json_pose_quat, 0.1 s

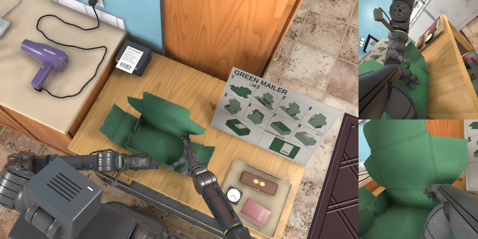R 435 -95 864, -9 82 -56, 100 9 -2, 81, tips 13 -26 94, 17 105 94, 3 105 95, -10 106 92, -25 102 74. L 347 -25 830, 25 -15 -96, -43 87 -25, 62, tips 13 -2 104, 19 -77 106, 5 -76 105, -8 -34 55, -18 -33 50. Base. Camera 86 -252 2230, 33 13 -94, 41 -91 2
{"right": {"position": [0.435, -0.095, 0.864], "rotation": [0.351, -0.599, -0.650, -0.309], "gripper": 0.081, "thumb": [0.013, -0.026, 0.094], "index": [0.017, 0.105, 0.094], "middle": [0.003, 0.105, 0.095], "ring": [-0.010, 0.106, 0.092], "little": [-0.025, 0.102, 0.074]}, "left": {"position": [0.347, -0.025, 0.830], "rotation": [0.104, -0.233, 0.961, -0.104], "gripper": 0.062, "thumb": [0.013, -0.002, 0.104], "index": [0.019, -0.077, 0.106], "middle": [0.005, -0.076, 0.105], "ring": [-0.008, -0.034, 0.055], "little": [-0.018, -0.033, 0.050]}, "base": [0.000, 0.000, 0.000]}

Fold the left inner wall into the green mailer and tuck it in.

{"right": {"position": [0.432, -0.095, 0.854], "rotation": [0.321, -0.579, -0.665, -0.346], "index": [0.017, 0.104, 0.094], "ring": [-0.014, 0.106, 0.092], "little": [-0.024, 0.101, 0.075]}, "left": {"position": [0.348, -0.025, 0.830], "rotation": [0.105, -0.233, 0.961, -0.104], "gripper": 0.063, "thumb": [0.013, -0.002, 0.105], "middle": [0.005, -0.078, 0.105], "ring": [-0.009, -0.034, 0.056]}}
